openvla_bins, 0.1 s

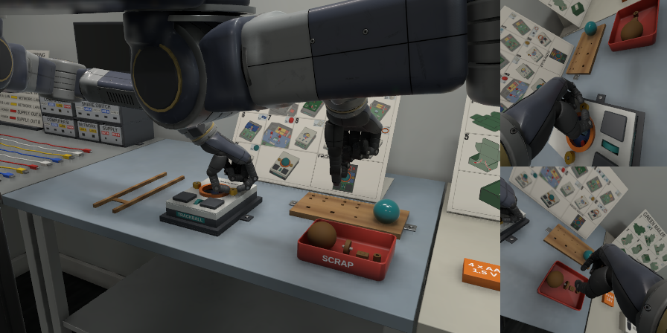R 151 12 684, -1 95 32, 48 -28 83, 12, tips 15 28 124, 15 66 126, 6 44 74, -10 40 66, -21 39 59. L -37 58 875, -1 95 32, -97 7 -25, 5, tips 18 -32 106, 18 -61 107, 7 -43 68, -9 -40 61, -21 -40 55. Base. Camera 382, 0 -95 -32

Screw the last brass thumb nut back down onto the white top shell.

128 128 128 128 128 128 32 128 128 128 128 128 128 128 128 128 128 128 128 128 128 128 128 128 128 128 155 136 0 128 128 128 128 128 128 128 128 127 128 128 128 128 128 128 128 128 128
